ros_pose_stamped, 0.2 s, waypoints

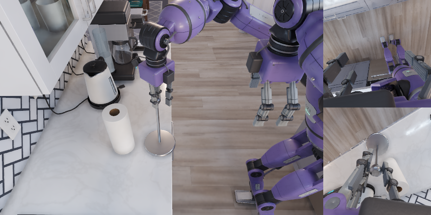R 648 23 285, 0 0 -100, 66 75 0, 29. L 372 182 420, 0 0 -100, 0 -100 0, 128. Camera 603 584 828, 4 -69 -72, -100 -2 -4
right_pose: {position: {x: 0.6475, y: 0.0229, z: 0.2848}, orientation: {x: -0.356, y: -0.935, z: 0.000, w: 0.001}}
right_gripper: {position: 0.0294}
left_pose: {position: {x: 0.3717, y: 0.1816, z: 0.4202}, orientation: {x: 1.000, y: 0.000, z: 0.000, w: 0.001}}
left_gripper: {position: 0.1280}

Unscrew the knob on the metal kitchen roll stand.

right_pose: {position: {x: 0.6468, y: 0.0216, z: 0.2848}, orientation: {x: -0.306, y: -0.952, z: 0.000, w: 0.001}}
right_gripper: {position: 0.0268}
left_pose: {position: {x: 0.3713, y: 0.1814, z: 0.4202}, orientation: {x: 1.000, y: 0.001, z: 0.000, w: 0.001}}
